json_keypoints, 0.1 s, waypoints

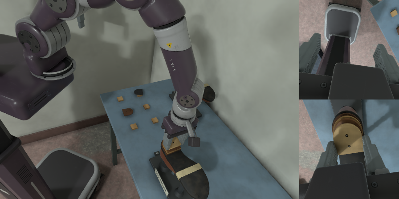R 77 -604 194, 1 1 -100, 71 -70 0, 45. L 348 -34 372, 0 0 -100, 0 -100 0, 94. Base. Camera -311 -615 730, 70 20 -69, 36 -93 9
{"right": {"points": [76.4, -605.0, 313.6, 53.7, -581.4, 193.7, 100.4, -627.1, 193.6]}, "left": {"points": [348.3, -34.2, 492.4, 348.1, -91.0, 372.3, 348.1, 23.0, 372.5]}, "base": [0.0, 0.0, 0.000]}

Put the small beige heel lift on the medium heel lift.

{"right": {"points": [76.4, -606.0, 311.6, 57.9, -586.5, 191.6, 96.6, -624.1, 191.6]}, "left": {"points": [348.5, -34.1, 492.3, 348.4, -90.9, 372.3, 348.4, 23.1, 372.4]}}
